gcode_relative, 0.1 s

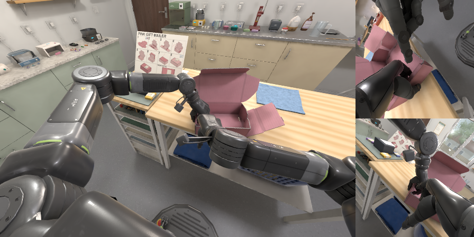R 403 87 946, 23 22 -95, 89 34 29, 71, tips 15 -12 123, 16 105 124, 6 43 74, -10 41 66, -21 40 59. L 515 127 875, 13 20 -97, -5 98 20, 0, tips 18 -36 123, 17 -54 122, 7 -46 64, -10 -43 57, -22 -41 51. Base. Head 24 44. Camera 99 34 1353, 61 29 -74, 41 -91 -3

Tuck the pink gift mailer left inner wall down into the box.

T1 G91 G1 X-0.8 Y1.2 Z0.5 A0.3 B-0.2 C-1.0 S71.3
T2 G91 G1 X1.4 Y0.1 Z0.4 A0.6 B-0.1 C-1.8 S0.0
T2 M100 (thumb) -0.7 -0.6 -0.9
